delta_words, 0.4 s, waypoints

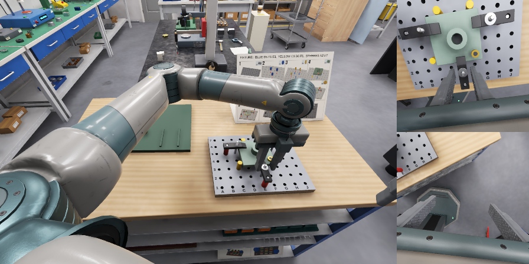R 428 351 126, 0 100 0, 86 0 -51, 128. L 214 490 334, 0 100 0, 100 0 5, 37. Base. Head 31 45. Camera 574, 0 71 71, 100 0 0

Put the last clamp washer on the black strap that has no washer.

R tipaway 0 L left 6 up 25 away 1 tipaway 0 B500500500
